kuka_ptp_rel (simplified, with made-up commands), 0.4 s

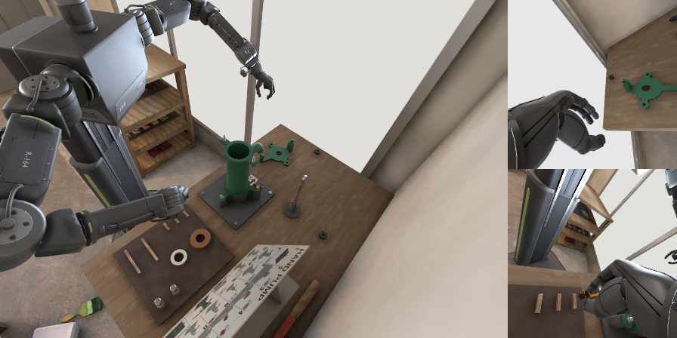R joints 79 74 -116 122 107 -45 -78, 301 -221 119, 0 -1 -100, -28 96 -1, 4, tips 14 27 104, 15 49 105, 5 38 52, -8 36 47, -19 35 43. L joints 102 73 -123 108 55 -41 53, 521 358 202, 0 0 -100, -100 0 0, 25, tips 12 -20 104, 20 -58 105, 5 -58 105, -9 -34 56, -18 -33 50. Torso joints 800. Base. Camera 562 -610 839, -3 64 -77, 99 14 7

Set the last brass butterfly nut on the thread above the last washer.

R: PTP_REL {A1 0.15, A2 -0.91, A3 0.10, A4 1.43, A5 -9.52, A6 8.91, A7 22.02}
R: GRIP(0.0)
L: GRIP(25.2)
